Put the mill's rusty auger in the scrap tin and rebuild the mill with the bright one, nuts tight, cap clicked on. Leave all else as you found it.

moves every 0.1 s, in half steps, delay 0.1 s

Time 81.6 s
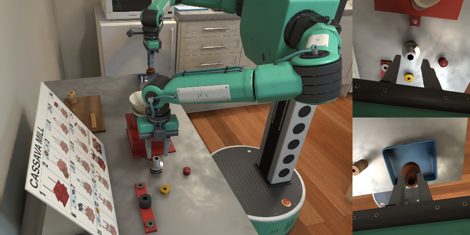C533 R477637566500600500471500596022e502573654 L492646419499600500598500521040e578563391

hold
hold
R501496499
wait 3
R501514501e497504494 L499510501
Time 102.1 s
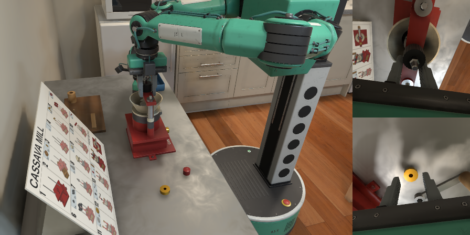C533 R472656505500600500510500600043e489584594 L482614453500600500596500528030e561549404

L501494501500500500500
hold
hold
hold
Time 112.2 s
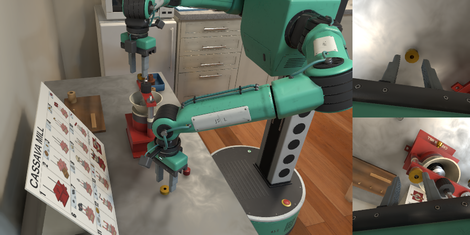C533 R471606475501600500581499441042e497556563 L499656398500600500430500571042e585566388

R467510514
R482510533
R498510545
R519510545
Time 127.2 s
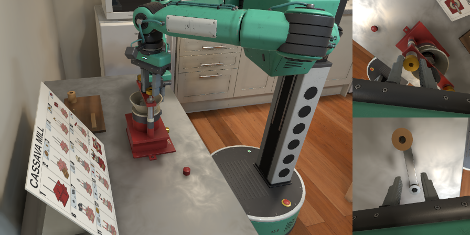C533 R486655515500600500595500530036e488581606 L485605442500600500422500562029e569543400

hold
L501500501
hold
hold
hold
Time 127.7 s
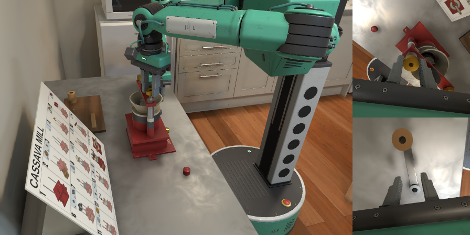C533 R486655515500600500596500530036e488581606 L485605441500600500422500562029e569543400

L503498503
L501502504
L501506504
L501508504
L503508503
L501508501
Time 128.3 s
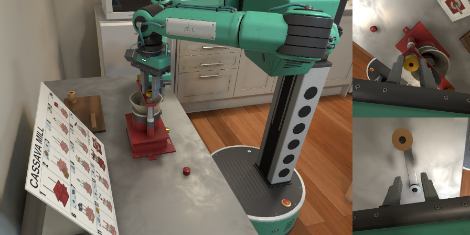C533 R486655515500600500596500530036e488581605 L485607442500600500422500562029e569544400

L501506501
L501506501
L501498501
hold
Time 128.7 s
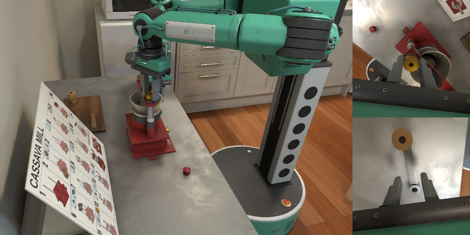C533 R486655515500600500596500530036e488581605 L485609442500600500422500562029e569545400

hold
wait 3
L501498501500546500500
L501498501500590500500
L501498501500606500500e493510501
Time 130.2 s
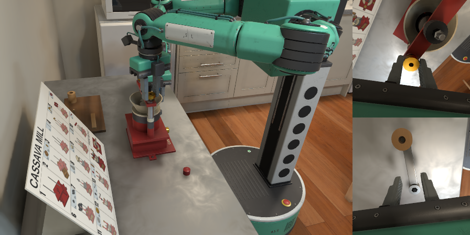C533 R486655515500600500596500530036e488581605 L485609442500600500587500550034e568551399

hold
hold
L503496506
L503486503
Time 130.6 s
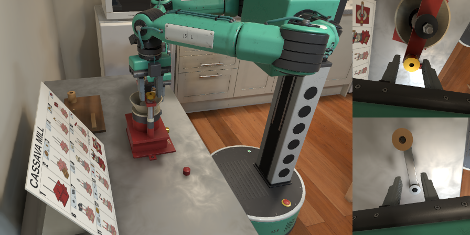C533 R486655515500600500596500530036e488581605 L485609442500600500591500541042e568550399

L501478501
L500476500
L497480500
L490488498
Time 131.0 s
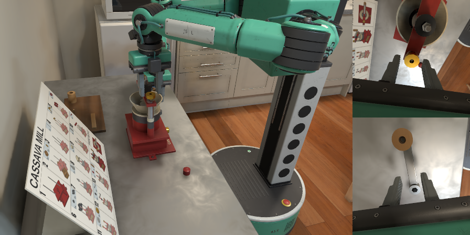C533 R486655515500600500596500530036e488581605 L484605441500600500591500541042e568549399

L485498495
L489510497
L499516501
L503512503
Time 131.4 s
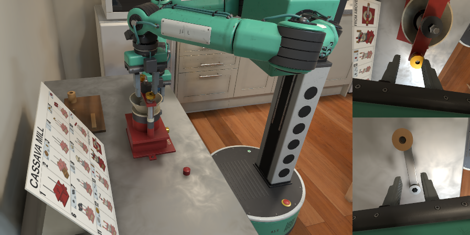C533 R486655515500600500596500530036e488581605 L482606441500600500591500541041e567550400

hold
hold
hold
L506510483
L506510465
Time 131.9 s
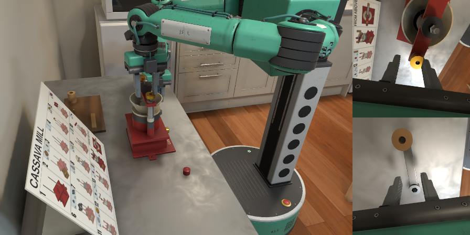C533 R486655515500600500596500530036e488581605 L482606441500600500591500541042e567550399

L493510463
L478510474e483502511
L468508497e474498519
L465508518e465500524
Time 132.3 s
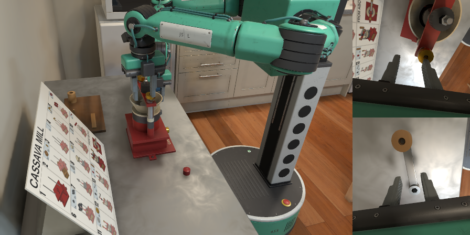C533 R486654515500600500596500530036e488581605 L479606435501600501591499541042e565550401

L479508536e467502523
L494508544e481500515
L514508539
L532510525
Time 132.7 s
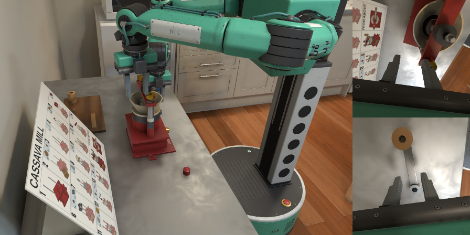C533 R486655515500600500595500530036e488581605 L475606442501600500591499541041e561549404

L541510500
L541510476
L527510459500500500500
L510510452
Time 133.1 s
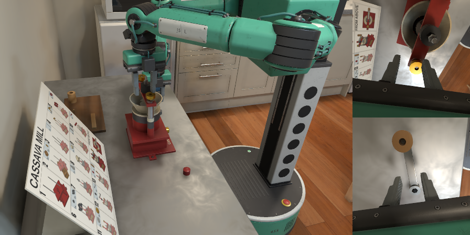C533 R486655515500600500596500530036e488581606 L482606442500600500591500541041e567550399

L492510461
L477510475e483502511
L468508497e469498520
L465508518e465500524
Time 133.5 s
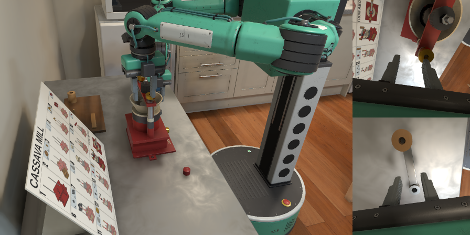C533 R486654515500600500596500530036e488581606 L480606435500600501591499541042e567550400

L477508537e467502523
L495508548e477502516
L515508543e497500503
L530510527
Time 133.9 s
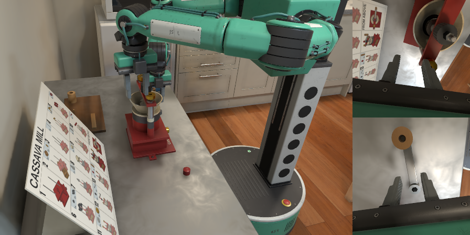C533 R486655515500600500595500530036e488581605 L476606442501600500591499541041e561549404

L541510500
L541510476
L526510457
L509510454
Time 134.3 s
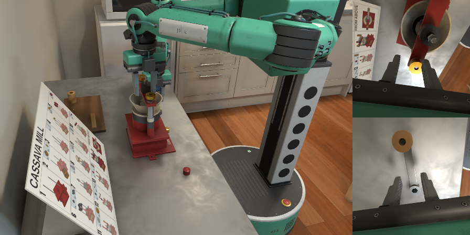C533 R486655515500600500596500530036e488581606 L482606441500600500591500541041e567550399

L492510461
L477510475
L468508497
L467508517e464496525
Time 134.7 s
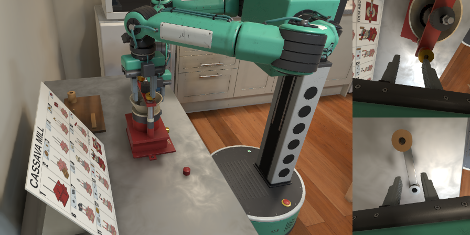C533 R486654515500600500596500530036e488581606 L480606436500600501591499541042e567551399

L479508536
L493508545
L514508539
L532510525
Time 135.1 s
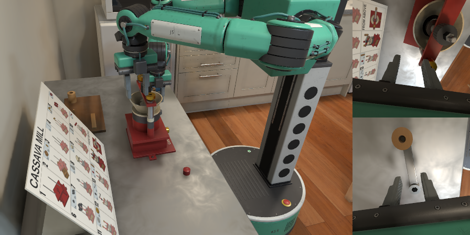C533 R486655515500600500595500530036e488581605 L475607442500600500591500541041e561550403

L542510502
L542510478
L529510457
L512510451e520504487
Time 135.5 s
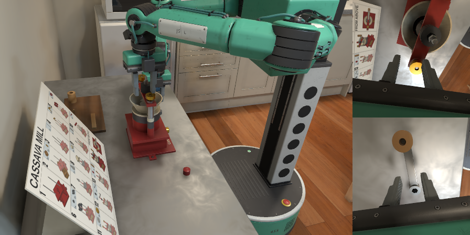C533 R486655515500600500596500530036e488581606 L481607443500600500591500541041e566550400

L492510461
L477510475
L469508499
L467508520
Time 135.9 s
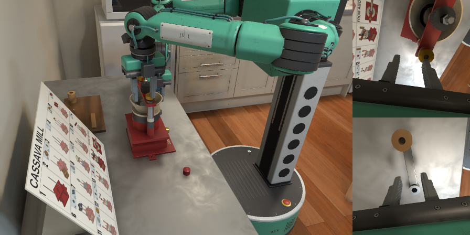C533 R486654515500600500596500530036e488581605 L479607435501600501591499541042e565550401

L476508536
L493508545
L515508540
L530510527e512498492
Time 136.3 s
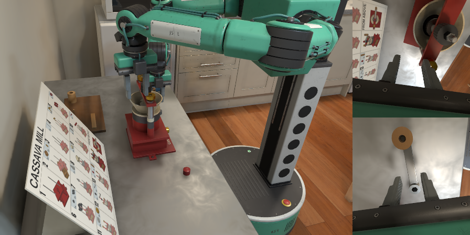C533 R486655515500600500595500530036e488581605 L475607442501600500591500541041e561550403

L538510500
L538510479
L524510475
hold
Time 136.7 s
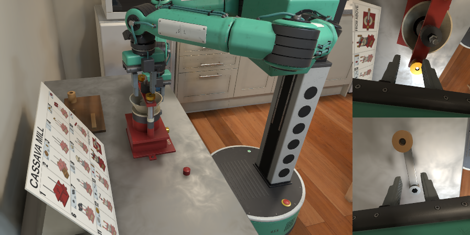C533 R486654515500600500596500530036e488581606 L481607442500600500591500541041e566550400

hold
hold
L508510476
L509510459
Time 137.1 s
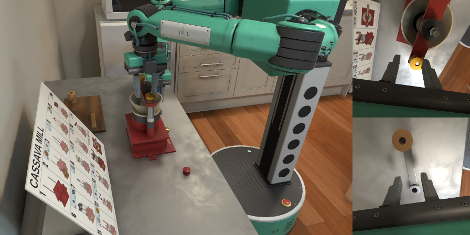C533 R486655515500600500596500530036e488581605 L482607441500600500591500541042e567550399

L496510460
L478508474
L469508496
L467508520
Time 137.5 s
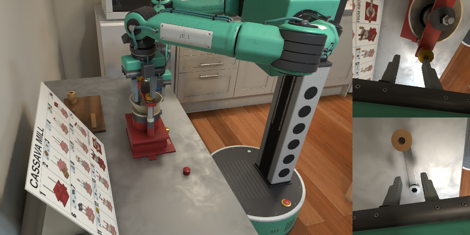C533 R486654515500600500596500530036e488581605 L479607435501600501591499541042e565551400

L476508536e469496523
L494508546e480494516
L517508542
L533508527
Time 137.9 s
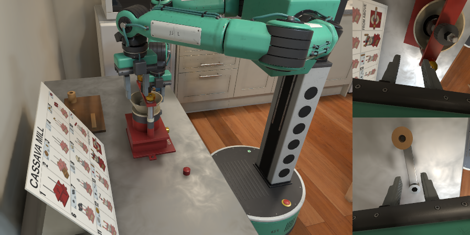C533 R486655515500600500595500530036e488581605 L475607442501600500591500541041e561549403

L540510499
L541510476
L529510457
L510510452
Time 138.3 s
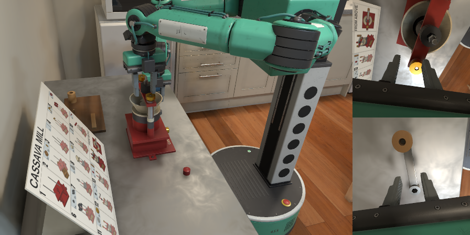C533 R486654515500600500596500530036e488581606 L482607442500600500591500541041e567550399

L490508460
L476508474e481500512
L468508497
L467508517
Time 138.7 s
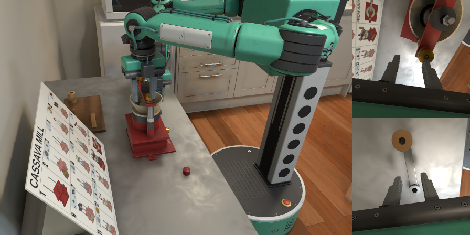C533 R486655515500600500596500530036e488581605 L479607435501600501591499541042e565550401

L479508536
L493508545
L513508540
L530508527
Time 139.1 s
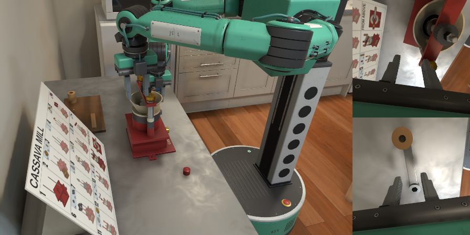C533 R486655515500600500595500530036e488581605 L476607441501600499591499541041e561550403

L538508506
L536508486e526504481
L528498483e519498488
L519490488
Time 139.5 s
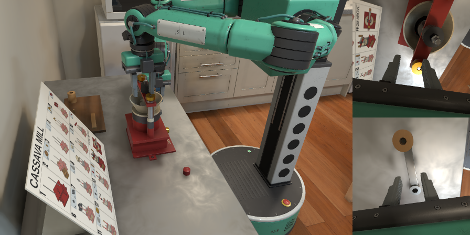C533 R486655516500600500596500529036e488581606 L481607442500600500591500541041e566550400

L516488499
L519494509
L515506511
L505512506
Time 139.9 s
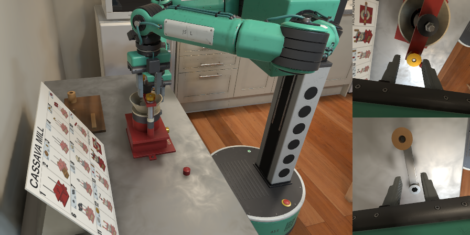C533 R486655515500600500595500530036e488581605 L485606442500600500591500541042e568550399

L503516503
L501514501
L501508501
L501502501
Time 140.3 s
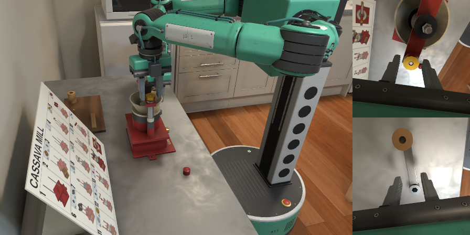C533 R486655515500600500596500530036e488581605 L485610442500600500591500541042e568551398

hold
L503498503500500500460
L503498503500500500460
L500498503500500500468
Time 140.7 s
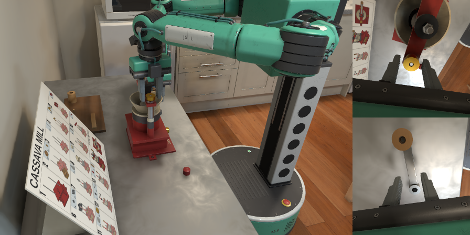C533 R486655515500600500596500530036e488581605 L485610442500600500591500541027e568551398

hold
hold
hold
L501498501500516500500
L501498501500530500500
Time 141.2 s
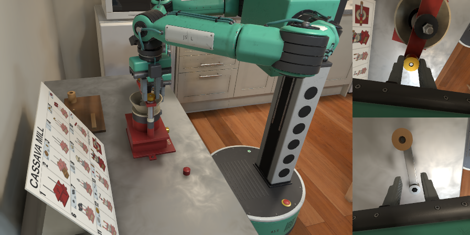C533 R486655515500600500596500530036e488581605 L485610442500600500593500537027e568551398

L501498501500536500500e497498503
L501498501500536500500
L500498503500528500500
L501498501500492500500
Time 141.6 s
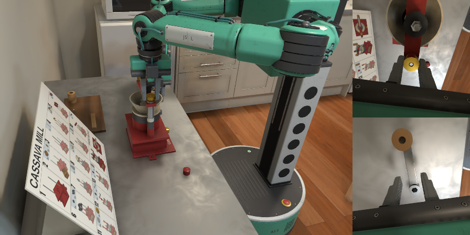C533 R486655515500600500596500530036e488581605 L485610442500600500599500516027e568551398

hold
L501498501500492500500
hold
hold
R503514500 L501498501500498500515
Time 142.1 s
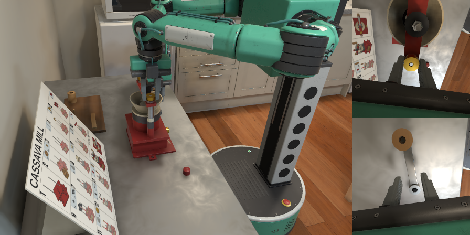C533 R486655515500600500596500530036e488581606 L485610442500600500598500522027e568551398

R504530502
R504536502500502500500
R501534501
R501520501
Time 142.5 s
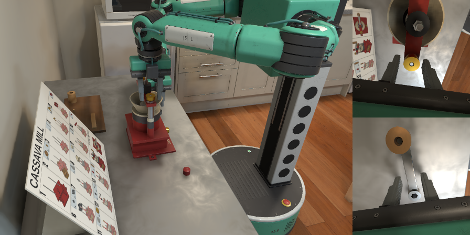C533 R486662515501600500596499529036e488585605 L485610442500600500597500522042e568551398

R501506501499500501500
hold
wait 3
L501496504
hold
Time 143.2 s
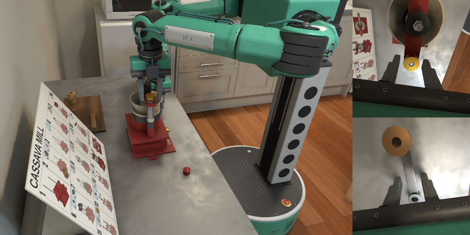C533 R487663515500600500596500529036e489586605 L485610442500600500597500523042e568551398

hold
L503498503
hold
R501498501500500500464
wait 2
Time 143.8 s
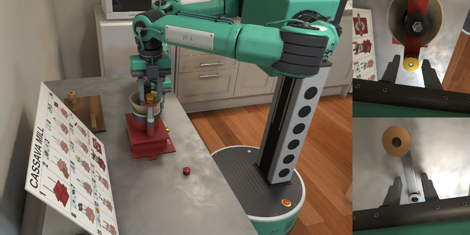C533 R486663515500600500596500529019e489586605 L485610442500600500597500523042e568551398

hold
R501494501 L501494501500500500497
R501476501 L501476501
R501452501 L506458500
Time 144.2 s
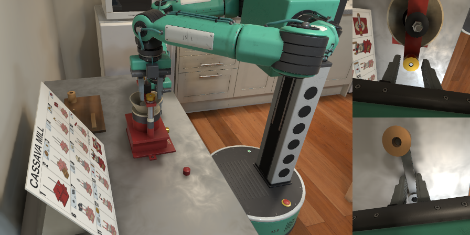C533 R487663515500600500596500529017e489585605 L485610442501600500597499523039e568551398

R501424499 L514456495
R502402496 L527466486e522486491
R500394489 L545488469500498500500
R498396480 L561510457500496500500
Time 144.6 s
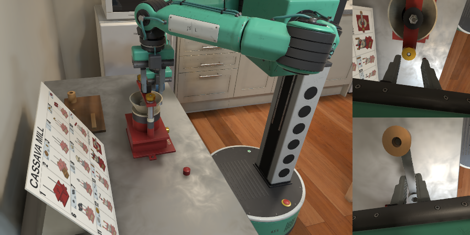C533 R486645514500600499596500529017e487575605 L489601439500600500597500523039e574548396

R495396472 L570530449
R496398466 L571542448500498500500
R493402457 L567558455
R491410449 L558570463500498500500e556530478
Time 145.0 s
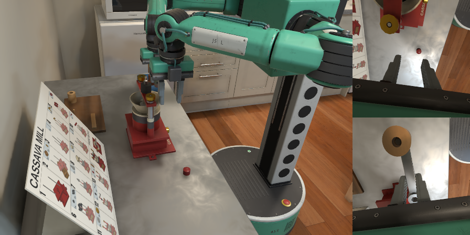C533 R485623507500600500596500529017e488564598 L503609428500600500597500525039e591555388

R488416440 L545580469e543528485
R488422434 L535586476500498500500e529528490
R489428426 L528594483
R488434422 L522594488500496500500
